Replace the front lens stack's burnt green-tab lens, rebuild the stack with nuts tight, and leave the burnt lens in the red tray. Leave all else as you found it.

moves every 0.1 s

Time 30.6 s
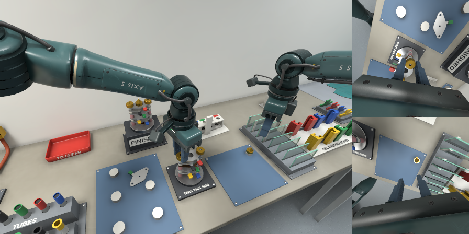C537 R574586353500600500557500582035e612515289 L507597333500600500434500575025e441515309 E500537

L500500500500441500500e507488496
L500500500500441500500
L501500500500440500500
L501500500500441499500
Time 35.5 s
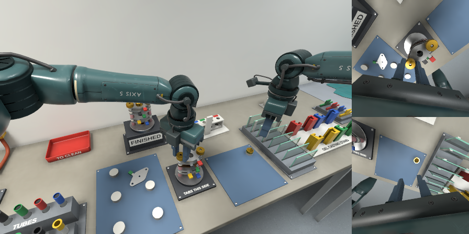C537 R574586353500600500557500582035e612515289 L507597333500600500586500449025e436527311 E500537

L500500500500440500500
L500500500500440500500
L500500500500440500500
L500500500500441500500e503493499
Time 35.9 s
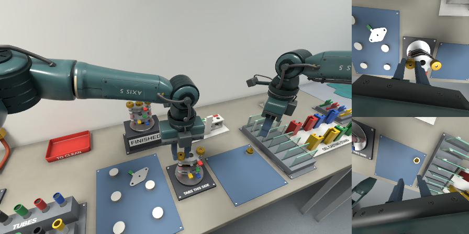C537 R574586353500600500557500582035e612515289 L507597333500600500595500532025e438524311 E500537

L500500500500440499500
L500500500500440499500e503490498
L501500500500440499500
L501500500500440500500
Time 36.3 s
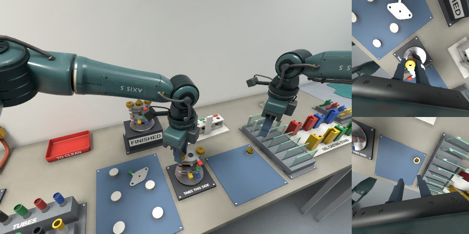C537 R574586353500600500557500582035e612515289 L507597333500600500537500593025e439520310 E500537

L501500500500440500500
L501500500500441499500e504488497
L501500500500440499500
L501500500500440499500
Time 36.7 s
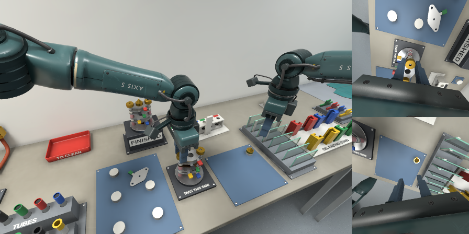C537 R574586353500600500557500582035e612515289 L507597333500600500453500588025e441516309 E500537

L501500500500441500500
L501500500500440500500
L501500500500440500500
L501500500500440499500e508486495
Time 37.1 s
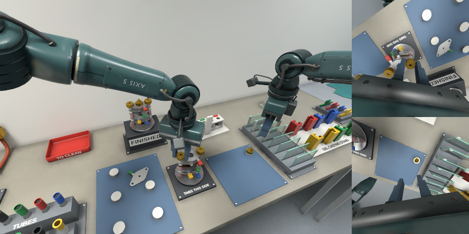C537 R574586353500600500557500582035e612515289 L507597333500600500402500522025e443512308 E500537

L501500500500440499500
L501500500500441500500
L500500500500440500500
L500500500500440499500
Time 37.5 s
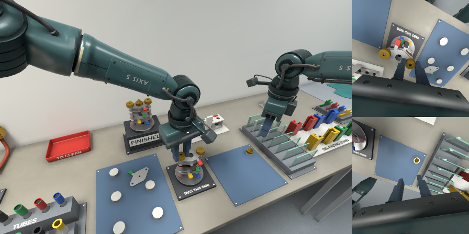C537 R574586353500600500557500582035e612515289 L507597333500600500420500439025e447506306 E500537

L500500500500441499500
L500500500500441500500
L500500500499444500510e516486491
L500500500500464500506
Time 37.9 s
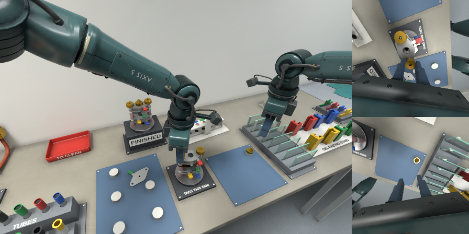C537 R574586353500600500557500582035e612515289 L507597333500600500492500400029e452501302 E500537

L500499501500486500500
L500500500
hold
hold
